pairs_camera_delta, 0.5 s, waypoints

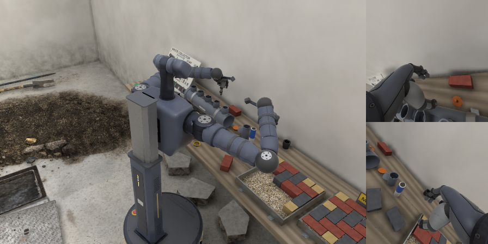R 441 31 1505, -2 82 57, 68 -41 61, 54, tips 15 12 124, 24 81 126, 6 81 125, -10 40 66, -22 39 59. L 276 -220 1923, 6 72 69, -44 65 -63, 66, tips 15 -7 124, 24 -87 126, 6 -88 126, -10 -40 66, -21 -39 59. Base. Camera 1875, 2 -83 -56

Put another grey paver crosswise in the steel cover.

R: position x=+0 y=+1 z=-1 rotation rx=+0.3 ry=+0.0 rz=-0.4 grip=-1 thumb thumb_x=+0 thumb_y=+0 thumb_z=+0 index index_x=+0 index_y=+0 index_z=+0 middle middle_x=+0 middle_y=+0 middle_z=+0 ring ring_x=+0 ring_y=+0 ring_z=+0 little little_x=+0 little_y=+0 little_z=-1 | L: position x=+1 y=+0 z=-1 rotation rx=+0.1 ry=+0.0 rz=+0.0 thumb thumb_x=+0 thumb_y=+0 thumb_z=+0 index index_x=+0 index_y=+0 index_z=+0 middle middle_x=+0 middle_y=-1 middle_z=+0 ring ring_x=+0 ring_y=+0 ring_z=+0 little little_x=+0 little_y=+0 little_z=+0 | base forward=+0 left=+0 turn_left=+13.3
